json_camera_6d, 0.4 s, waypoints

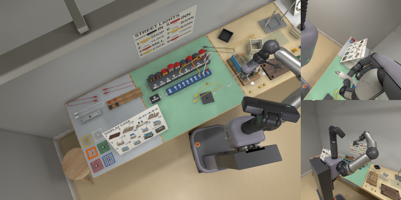R 519 -120 1177, 18 50 85, -93 36 -1, 1, tips 15 28 91, 16 45 92, 5 38 53, -8 36 47. Base. Camera 1687, -9 -27 -96
{"arm": {"position": [0.519, -0.120, 1.177], "rotation": [0.310, 0.788, -0.532, -0.933, 0.359, -0.012], "gripper": 0.001, "thumb": [0.015, 0.028, 0.091], "index": [0.016, 0.045, 0.092], "middle": [0.005, 0.038, 0.053], "ring": [-0.008, 0.036, 0.047]}, "base": [0.000, 0.000, 0.000]}

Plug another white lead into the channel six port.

{"arm": {"position": [0.518, -0.120, 1.177], "rotation": [0.310, 0.788, -0.533, -0.933, 0.359, -0.012], "gripper": 0.000, "thumb": [0.015, 0.039, 0.086], "index": [0.018, 0.034, 0.085], "middle": [0.005, 0.038, 0.053], "ring": [-0.008, 0.036, 0.047]}, "base": [0.000, 0.000, 0.000]}
